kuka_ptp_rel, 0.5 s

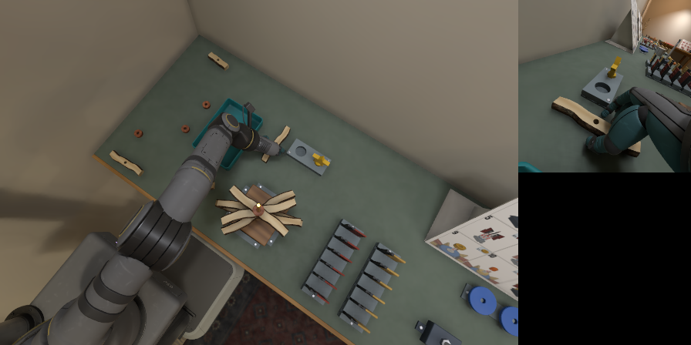R joints 10 72 29 63 93 -60 -28, 657 -35 14, 42 0 -91, 0 -100 0, 24, tips 13 14 104, 13 64 105, 5 36 63. Torso joints 573. Base. Camera 417 -138 729, 19 13 -97, 57 -82 0

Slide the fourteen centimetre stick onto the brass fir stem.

GRIP(15.0)
SET_thumb({thumb_x 0.1, thumb_y 5.8, thumb_z 0.0})
SET_index({index_x 0.1, index_y -6.2, index_z 0.1})
